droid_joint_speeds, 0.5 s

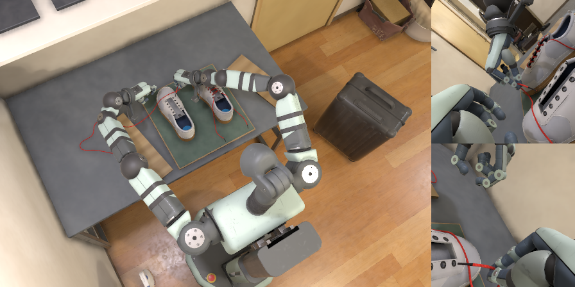R joints 115 17 44 79 14 -1 -45, 661 -48 885, 15 17 -97, 86 47 21, 0, tips 12 35 105, 15 42 105, 5 37 56, -8 35 50. L joints 99 13 26 32 -48 -53 -41, 658 80 914, 5 -30 -95, -26 92 -31, 10, tips 14 -23 90, 14 -55 91, 5 -36 62, -8 -34 55. Torso joints 639. Base. Camera -30 280 2260, 27 -23 -94, -51 -86 6

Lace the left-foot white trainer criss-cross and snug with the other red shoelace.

[-0.01, -0.05, 0.01, 0.00, 0.07, 0.11, 0.09, 1.00, 0.000, 0.000, 0.000, 0.000, 0.000, 0.000, 0.000, 0.000, 0.000, 0.000, 0.000, 0.000, 0.00, 0.00, 0.00, 0.00, 0.00, 0.00, 0.00, 0.88, 0.000, 0.000, 0.000, 0.000, 0.000, 0.000, 0.000, 0.000, 0.000, 0.000, 0.000, 0.000, 0.000, 0.000, 0.000, 0.000]
